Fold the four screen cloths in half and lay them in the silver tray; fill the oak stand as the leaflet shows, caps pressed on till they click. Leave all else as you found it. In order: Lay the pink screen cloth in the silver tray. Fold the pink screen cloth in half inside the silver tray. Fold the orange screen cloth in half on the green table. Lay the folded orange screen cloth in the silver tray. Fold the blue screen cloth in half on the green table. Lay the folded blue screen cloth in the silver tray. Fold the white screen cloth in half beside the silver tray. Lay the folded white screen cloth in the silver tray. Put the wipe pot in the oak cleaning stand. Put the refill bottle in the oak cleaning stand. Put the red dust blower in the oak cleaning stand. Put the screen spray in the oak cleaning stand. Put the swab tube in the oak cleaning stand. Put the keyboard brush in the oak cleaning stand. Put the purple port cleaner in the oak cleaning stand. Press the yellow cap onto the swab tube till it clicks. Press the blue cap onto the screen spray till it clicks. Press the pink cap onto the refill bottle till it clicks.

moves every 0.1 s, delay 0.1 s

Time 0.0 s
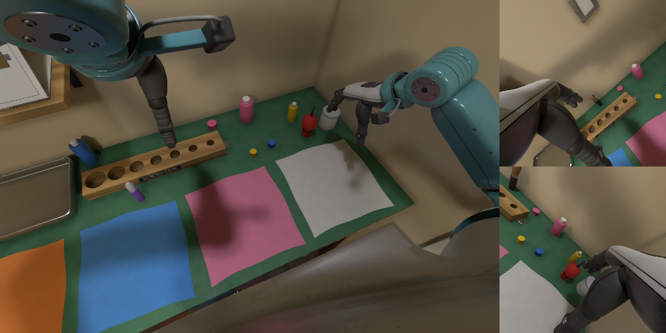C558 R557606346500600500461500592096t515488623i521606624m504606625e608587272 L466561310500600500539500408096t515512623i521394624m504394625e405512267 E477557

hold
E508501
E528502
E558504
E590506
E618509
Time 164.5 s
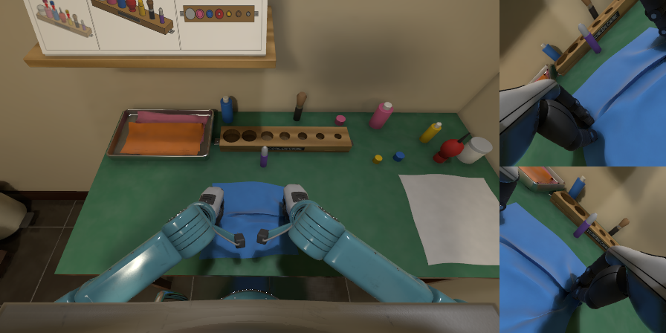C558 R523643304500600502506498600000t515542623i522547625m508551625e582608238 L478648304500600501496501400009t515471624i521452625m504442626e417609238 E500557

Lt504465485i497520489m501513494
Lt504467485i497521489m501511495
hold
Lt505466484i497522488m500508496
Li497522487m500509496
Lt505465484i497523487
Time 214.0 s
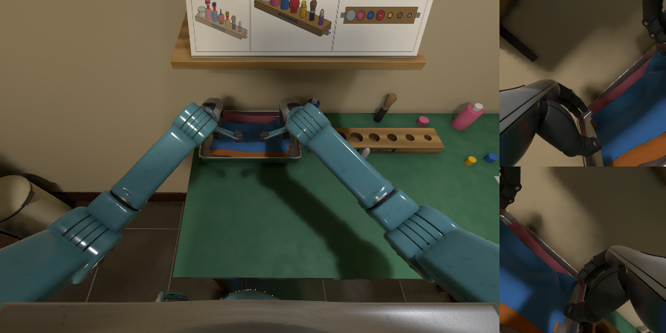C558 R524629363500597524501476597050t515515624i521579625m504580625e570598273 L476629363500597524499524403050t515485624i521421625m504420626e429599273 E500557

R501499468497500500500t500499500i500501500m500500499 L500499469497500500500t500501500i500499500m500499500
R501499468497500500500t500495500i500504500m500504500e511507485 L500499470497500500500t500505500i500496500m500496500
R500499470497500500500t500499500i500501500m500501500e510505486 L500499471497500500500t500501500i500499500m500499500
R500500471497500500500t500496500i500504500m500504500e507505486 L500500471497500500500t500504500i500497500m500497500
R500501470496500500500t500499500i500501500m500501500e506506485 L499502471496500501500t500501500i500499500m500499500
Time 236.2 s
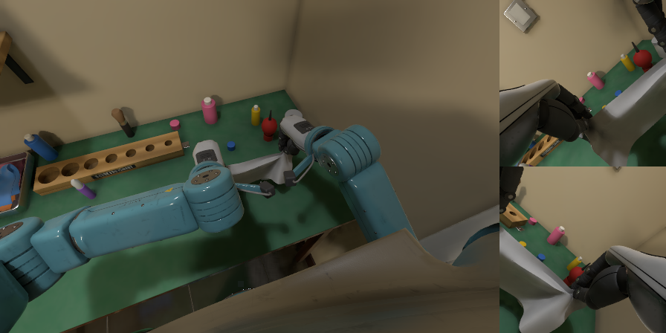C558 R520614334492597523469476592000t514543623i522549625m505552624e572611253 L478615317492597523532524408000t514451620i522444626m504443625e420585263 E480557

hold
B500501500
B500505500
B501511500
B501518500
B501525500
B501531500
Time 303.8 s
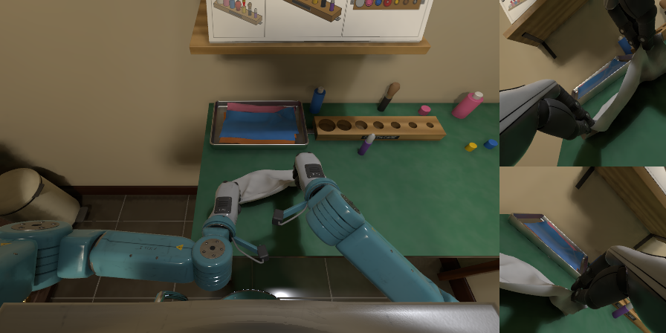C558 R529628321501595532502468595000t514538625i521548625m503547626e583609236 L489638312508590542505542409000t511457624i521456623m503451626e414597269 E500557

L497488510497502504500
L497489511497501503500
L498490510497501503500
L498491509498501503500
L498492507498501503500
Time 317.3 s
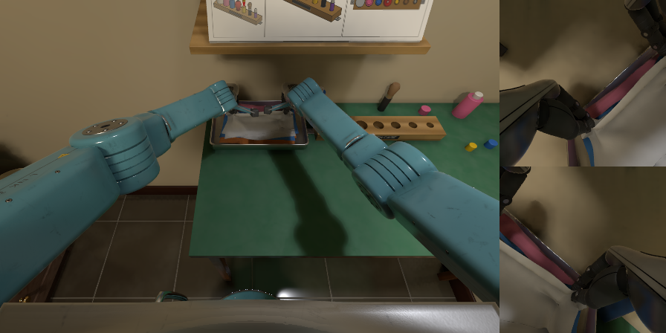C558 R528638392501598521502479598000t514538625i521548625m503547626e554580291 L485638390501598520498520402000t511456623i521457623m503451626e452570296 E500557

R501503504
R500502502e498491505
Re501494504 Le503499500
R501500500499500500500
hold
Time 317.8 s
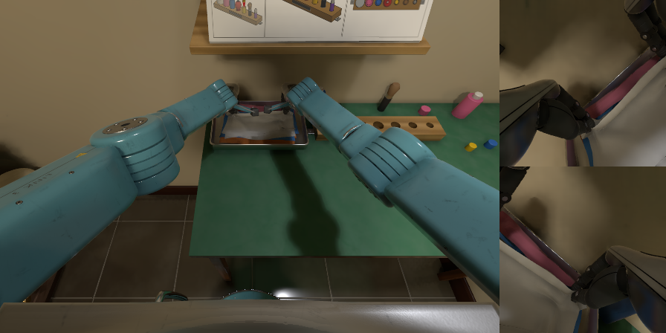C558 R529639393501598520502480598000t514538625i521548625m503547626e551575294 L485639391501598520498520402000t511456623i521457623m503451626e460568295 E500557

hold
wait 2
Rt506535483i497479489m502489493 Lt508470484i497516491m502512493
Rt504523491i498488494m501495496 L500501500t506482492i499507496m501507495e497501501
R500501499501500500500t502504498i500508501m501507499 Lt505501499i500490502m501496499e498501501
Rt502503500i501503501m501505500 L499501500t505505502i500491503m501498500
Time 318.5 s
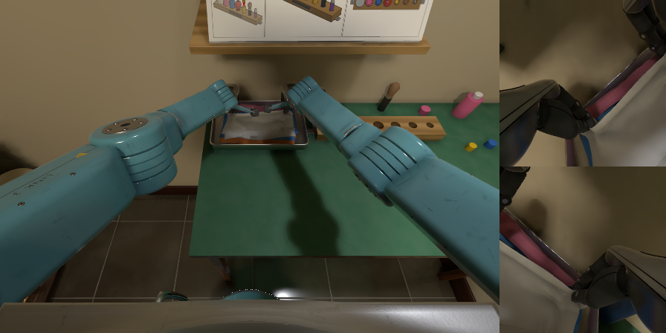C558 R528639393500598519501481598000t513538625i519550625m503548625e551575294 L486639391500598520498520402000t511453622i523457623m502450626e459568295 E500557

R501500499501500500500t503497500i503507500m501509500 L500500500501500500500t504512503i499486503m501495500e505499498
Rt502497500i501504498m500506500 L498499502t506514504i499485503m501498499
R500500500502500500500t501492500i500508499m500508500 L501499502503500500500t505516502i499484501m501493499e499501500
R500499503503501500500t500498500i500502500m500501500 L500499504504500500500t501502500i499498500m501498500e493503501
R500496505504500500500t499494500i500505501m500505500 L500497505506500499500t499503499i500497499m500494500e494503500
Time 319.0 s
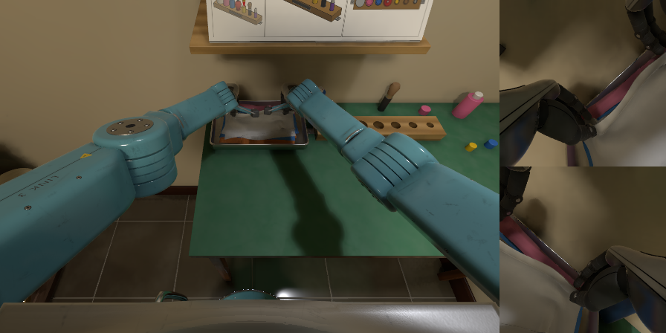C558 R529639393501598522502478598010t516535624i521560625m504560625e553577293 L485639392500597523498523403013t516468625i521438626m504442625e460568295 E500557

R499495506505500500500t499497500i500502500m500502500 L500496506507500499500i500500499m500497500e497503500
R500494506505500500500t500493500i500506500m500506500 L501494506506500500500t499506500i500494500m500493500e495501501
R500494504504500500500 L501494504505500500500e490501503
R501493501 L500493502e483499505
R500491498502500500500t500499500 L500491499
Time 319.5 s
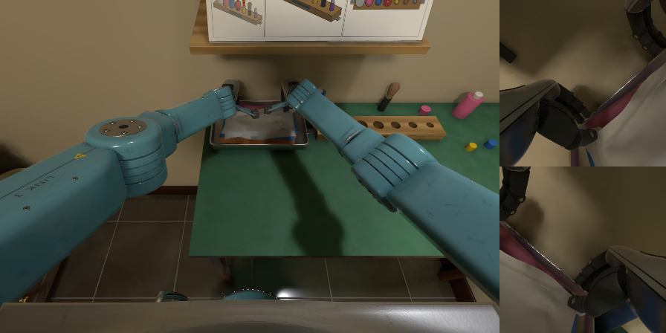C558 R528636396501596529502471596023t515528624i521565625m504566625e553577293 L486636394501595532498532405022t515472624i521434625m504434625e456569296 E500557

R500490495 L499490496
R500489493 L499489494
R499489492 L500489492
R500491489 L500490490
R501492484 L500492485
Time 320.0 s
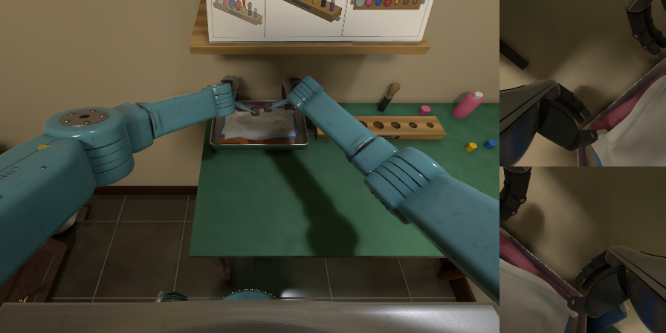C558 R528630393501595531502469595024t515527624i521566625m504566625e560582290 L486630392501594533498533406024t515472625i521434625m504434625e443567299 E500557

R501494477 L499493479
R502494469 L498494471499500500500
R503494462 L497494463
R503494457500500500500 L497494459e468499495
R503495455 L498495457499500500500e472498495
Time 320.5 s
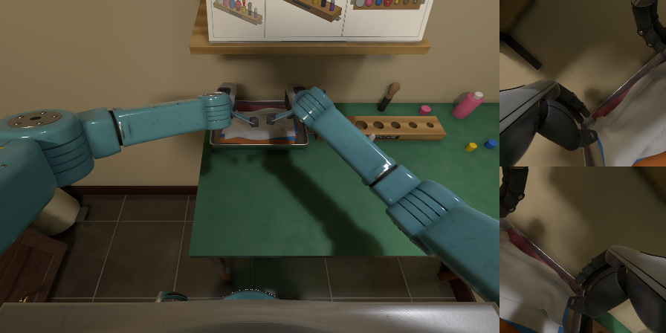C558 R529626377501595531502469595024t515527624i521566625m504566625e570591281 L485626377501595533498533405024t515472625i521434626m504434625e427568298 E500557

R503496457 L498497459
R503497462 L498497464
R502498472 L498498473
R502499481 L499500482498500500500
R501500491e506500496 L500501491
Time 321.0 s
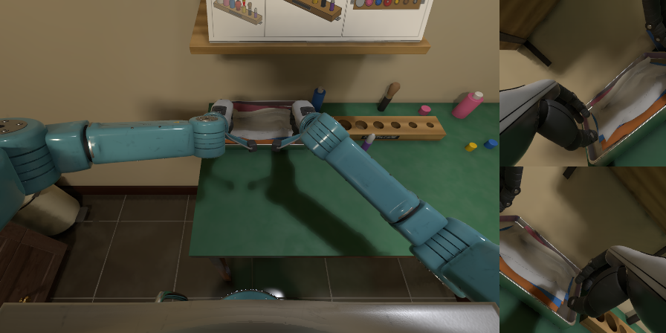C558 R531624358500595531502469595024t515527624i521566625m504566625e580599268 L483624359501595532498532405024t515472625i521434625m504434625e416568295 E500557

hold
L500500500
hold
B501500500
B510500500
B524500500
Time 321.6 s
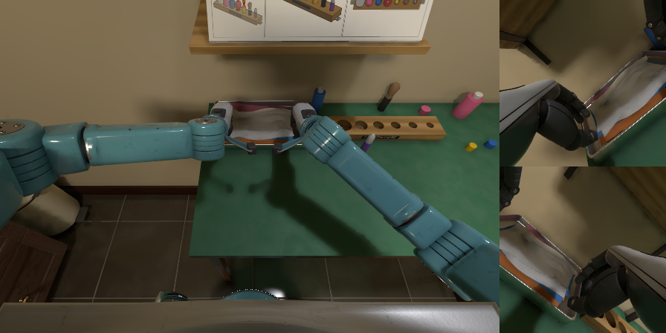C558 R531624356501595531502469595024t515527624i521566625m504566625e582599267 L483624357501595531498531405024t515472625i521434626m504434625e415569294 E500557

B534499500
B534499500
B523499500
hold
hold
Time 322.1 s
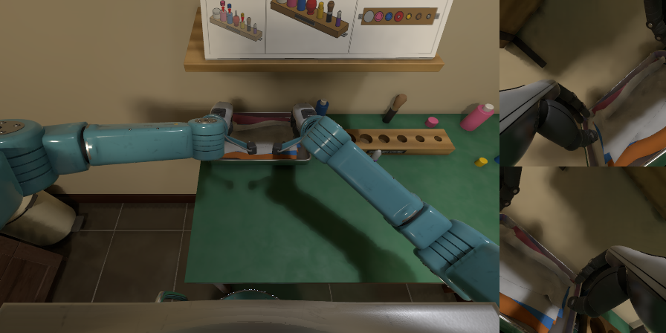C558 R531625356501595530502470595024t515527624i521566625m504566625e581599266 L483625357501595530498530405024t515472625i521434626m504434625e415568293 E500557

hold
hold
hold
hold
hold
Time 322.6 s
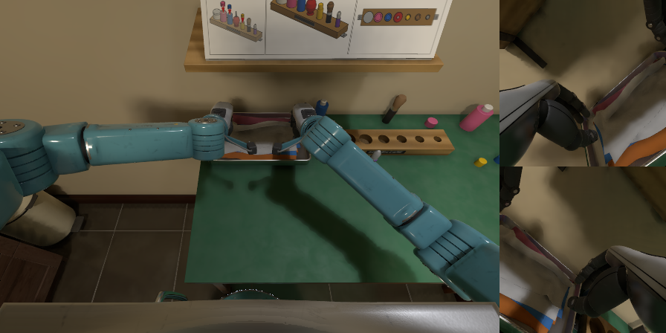C558 R531625356501595531502469595024t515527624i521566625m504566625e581599267 L483624357501595531498531405024t515472625i521434626m504434625e415568294 E500557

R499502502499496500500t500501500i500499500m500499500 L505502502499503500500t500499500i500501500m500501500
R499505505498493499500t500502500i500498500m500498500 L510504504498507501500t500498500m500501500
R499506507496490499500t500505499i500498499m500499500 L515506506497511501500i500502500m500502500
R499507509495487499500t500502500i500498500m500498500 L518507507496514501500t500498500i500503500m500502500
R498508510495485500500t500503500m500499500 L520509508495515501500t501496499i500503499
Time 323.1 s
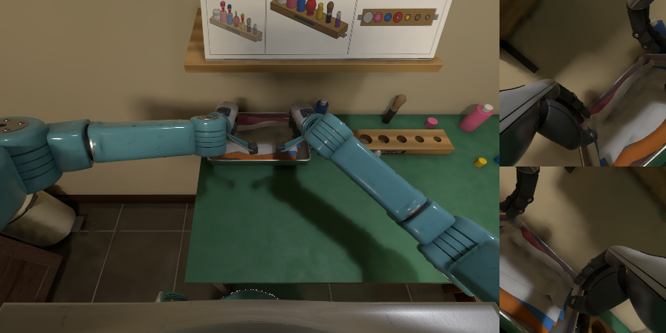C558 R530626358499596528493472596020t515529624i521564625m504565625e583597269 L487626358503596528489528405021t515471625i521435626m504435625e417568295 E500557

R498510511495484500500t500506498i499496499m500498499 L522510508495515501500t500498500i500502500m500502500
R499510511496485499500t500501500i500499500m500499500 L520510509495514501500t500497499i500502499
R499510511496487499500t500504499i500497499m500498500 L518509510496513501500t500499500i500501500m500502500
R499510511497491500500t500498501i500500501m500499501 L513509510497510500500t500498500i500501500
R499509511498494501500t500501500i500499500m500499500 L509510510498507500500t500494498i500503499m500502499e514496504
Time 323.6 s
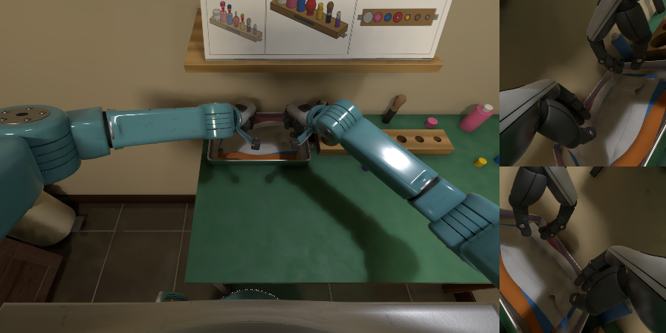C558 R529631363495598518467481592014t515534623i521561625m504563625e586590276 L498631363506598518464519409014t515467624i521438625m504438625e425566298 E500557

R499511511t501508498i500495499m500497499 L504511510t500501500i500499500m500501500e513499502
R500512511500499500500t500499501i500501500m500499500 L501512510i500499501
R500511510 L500512509m500499500
R500509510i500503501 L500510510
R500506511 L501506511
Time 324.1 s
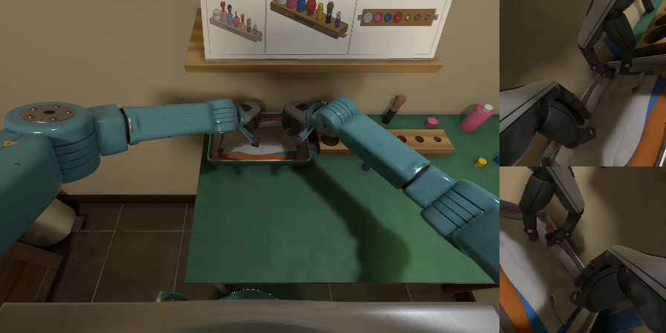C558 R529637369493598516462482591011t515535624i521561625m504561625e583588280 L500637368507599516458517411014t515467624i521438626m504439625e432566299 E500557

R501504511t500499500 L500504512
R500502511 L500503512
R500501512 L500501511
R500501511 L500501511
R500502509 L500501510
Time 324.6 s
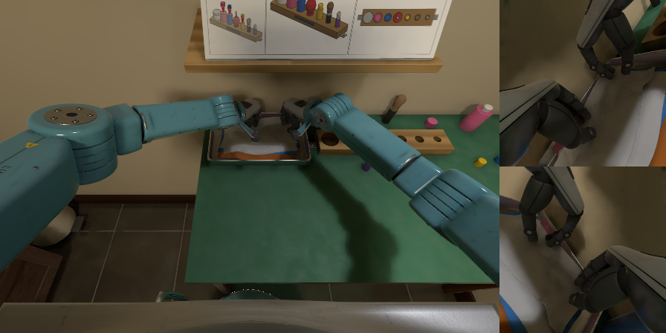C558 R529639375493598516462482591014t515533625i521562625m504561625e578586284 L501640374507599516458517411014t515468624i521438626m504438625e438567299 E500557

R501503508 L500502508
R500503507 L501503507
R500503506 L500503506
R500502504 L500502504
R500501502
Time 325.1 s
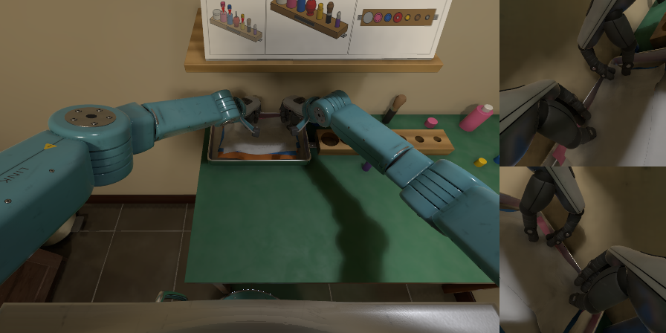C558 R529641379493598516462482591014t515533625i521562625m504561625e574584286 L501641378507598516458517411014t515468624i521438626m504438625e444567299 E500557

hold
R500498500 L500498500
R500495499 L500495500
R500491499 L500491500
R500489499 L500488499
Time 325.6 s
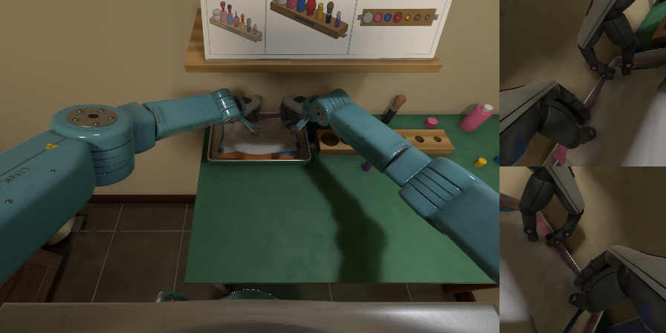C558 R529640380493598516462482591014t515533625i521562625m504561625e574584287 L501640379507598516458517411014t515468624i521438626m504438625e445567299 E500557

R500488499 L499487499
R500487497 L500488497e489490504
R501487492501501500500 L498489492500499500500
R502489485501503501500 L497489485501497499500
R504489476502505501500 L494489476503495499500
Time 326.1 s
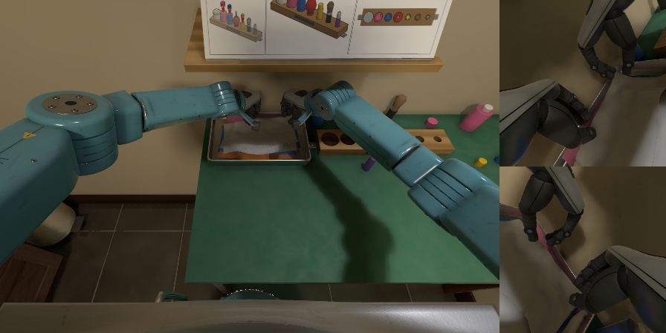C558 R529633378493598517462482591014t515533625i521562625m504561625e578584285 L500634377507598516459518411014t515468624i521438626m504438625e438562301 E500557

R504489468504507501500e523514475 L492489468504493499500
R505489462505509501500 L490488462505491498500
R506489460505509501500 L490488460505491498500e470507491
R506490461505509502500 L490491461504491499500e477507492
R505492465504508502500 L491492465504492499500e483507492
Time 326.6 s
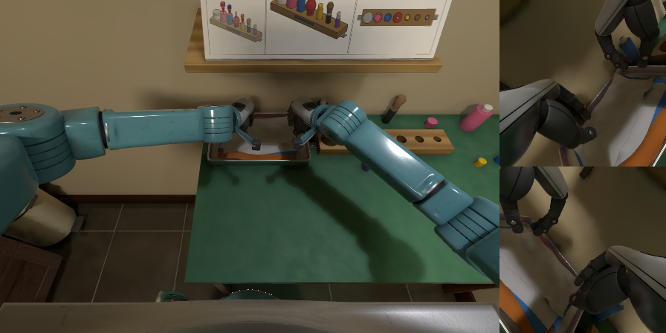C558 R532627361494597525475474593014t515533625i521562625m504561625e589592272 L496627360507597525472526408014t515468624i521438626m504438625e421565298 E500557

R504495474503506501500 L493495473503494499500
R502496483502504500500 L495497482502496500500
R501499492 L498500492
R500500498500501500500 L500501498499499500500
hold
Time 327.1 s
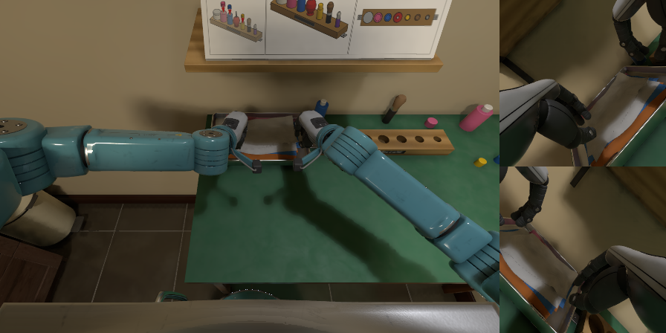C558 R534624349495595531485469594014t515533625i521562625m504561625e593597261 L492624348506595531481532407014t515468624i521438626m504438625e415568295 E500557

L500500500500500500500
hold
R500500500
R500500499t500498500i500502500m500502500 L500500499t500502501i500499500m500498501
R502498495499501501500 L497499495499499499500
R504497490498503502500t500498500m500502500 L494497491498497498500t500503500i500497500m500497500
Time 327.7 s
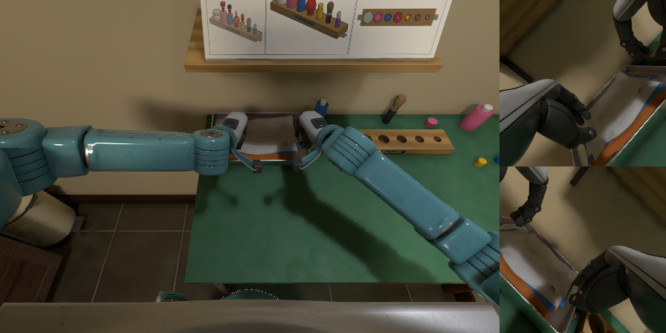C558 R534624349495595531486469594015t515532625i521562625m504561625e593597261 L493624348506595530482531407015t515468624i521438626m504438625e415568295 E500557

R506495486498504503500t500497500i500502500m500503500 L491495488498495497500
R508494483497505504500 L489494485497495496500
R509493481496506504500t500496500i500503500m500504500 L488493483497494495500t500503500i500497500m500497500
R509493480497507505500t500498500m500502500 L487493483497493495500e486498494
R510494480497507505500t500496500i500504500m500504500 L486494483496493495500t500504500i500496500m500496500
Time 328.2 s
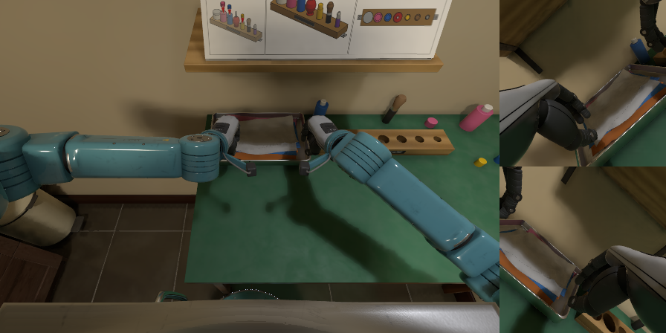C558 R537622341491596527495473596023t515528625i521565625m504566625e596597256 L488621341510596527491528404022t515472624i521435626m504434625e409569292 E500557

R511495481497507506500t500498500i500502500m500502500 L485495483496493495500t500502500i500498500m500498500
R512495483498508507500t500495500i500505500m500505500e510499486 L484496484497493494500t500504500i500496500m500497500
R513496483498510507500t500498500i500502500m500502500 L483495485497492493500t500502500i500498500
R514496483498512509500t500494500i500506500m500505500 L481495484497491492500t500504500i500496500m500496500
R516496483498513510500t500498500i500502500m500501500 L479496483497490491500i500498500m500498500
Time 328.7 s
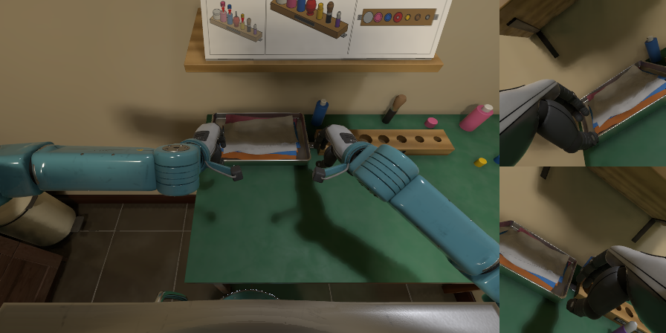C558 R543618331484595525512477597033t515523624i521571625m504571625e601597247 L480618332518596523507522403032t515476624i521430626m504430625e401569287 E500557

R518496482498514511500t500493500i500506500m500506500 L478496483497490490500t500504500i500497500m500496500
R519496482498515512500t500498500i500501500m500502500 L477496484496489490500m500498500e478497482
R518497482499515513500t500493500i500506500m500506500 L477497484496489489500t500504500i500496500m500496500e478495481
R518497483499515512500t501498500i500501500m500501500 L477498484497489489500t501502500i500498500m500498500
R517497484498515511500t501494500i500506500m500506500 L478497485497490490500t501504500i500496500m500497500
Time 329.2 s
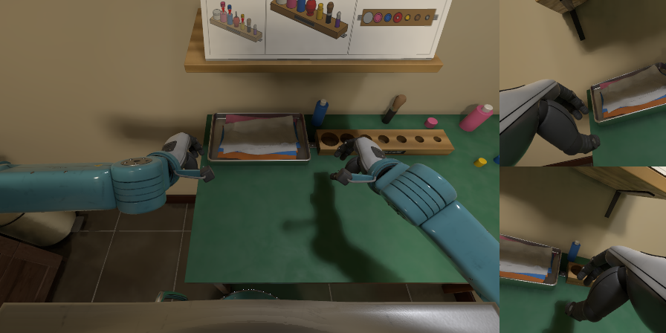C558 R551616321470591528541486590044t515517625i521576626m504576625e604597234 L468616323531593522529513405041t515481624i521425626m504425625e389569277 E500557

R515498486498514511500t500499500i500502500m500502500 L480497486497491491500t500502500i500498500
R513499488499512509500t500494500i500507500m500507500 L484498488497492492500t500504500i500496500m500496500
R512499490500510507500t500498500i500502500m500502500e502497484 L486499491498493493500t500502500i500498500m500498500
R509499493500507505500t500493500i500506500m500506500e503497489 L490499494499495495500t500504500i500497500m500497500
R505499496499504504500t500493500i500506500m500506500 L494499496499497497500
